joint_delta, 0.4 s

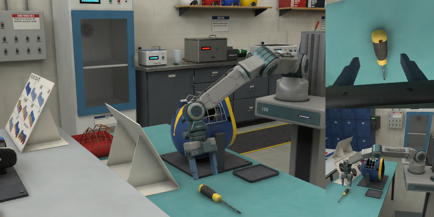R joints -17 78 -36 55 63 63 71, 743 89 819, 4 31 -95, -99 14 0, 75. Torso joints 594. Base. Camera 1641 934 1331, -63 -75 -22, -77 64 -1

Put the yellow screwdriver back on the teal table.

R492431480538478543504506 B500500500
